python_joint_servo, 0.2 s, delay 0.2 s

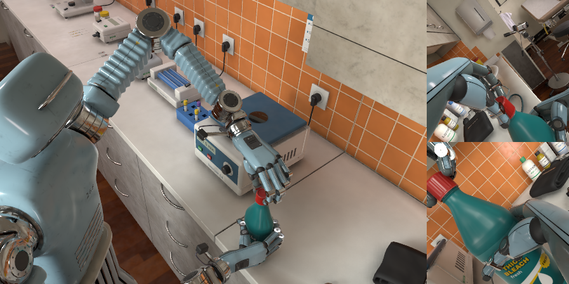R joints 17 10 -29 98 58 -24 46, 503 145 129, -17 98 -11, 98 18 1, 67, tips 17 50 129, 25 133 128, 6 135 127, -11 137 123, -27 149 108. L joints 126 85 -136 117 13 10 89, 513 140 264, 13 -16 -98, -63 75 -21, 32, tips 16 -65 127, 25 -114 127, 6 -114 127, -11 -111 123, -28 -113 106. Torso joints 449. Camera 470 -483 972, -10 75 -66, 99 14 0
right.servo_j([0.304, 0.181, -0.512, 1.714, 1.006, -0.415, 0.795])
right.gripper.move(0.067)
right.move_thumb(0.017, 0.050, 0.129)
right.move_index(0.025, 0.133, 0.128)
right.move_middle(0.006, 0.135, 0.127)
right.move_ring(-0.011, 0.137, 0.123)
right.move_little(-0.027, 0.149, 0.108)
left.servo_j([2.197, 1.492, -2.372, 2.038, 0.232, 0.179, 1.554])
left.gripper.move(0.032)
left.move_thumb(0.016, -0.065, 0.127)
left.move_index(0.025, -0.114, 0.127)
left.move_middle(0.006, -0.114, 0.127)
left.move_ring(-0.011, -0.111, 0.123)
left.move_little(-0.028, -0.113, 0.106)
torso.move(0.449)

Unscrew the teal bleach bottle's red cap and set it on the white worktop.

right.servo_j([0.302, 0.179, -0.510, 1.715, 1.003, -0.418, 0.799])
right.gripper.move(0.053)
right.move_thumb(0.017, 0.067, 0.128)
right.move_index(0.024, 0.117, 0.128)
right.move_middle(0.006, 0.125, 0.126)
right.move_ring(-0.011, 0.131, 0.123)
right.move_little(-0.027, 0.150, 0.108)
left.servo_j([2.239, 1.510, -2.351, 2.262, 0.322, -0.304, 1.659])
left.gripper.move(0.015)
left.move_thumb(0.017, -0.073, 0.126)
left.move_index(0.025, -0.107, 0.127)
left.move_middle(0.006, -0.111, 0.127)
left.move_ring(-0.011, -0.108, 0.123)
left.move_little(-0.028, -0.111, 0.106)
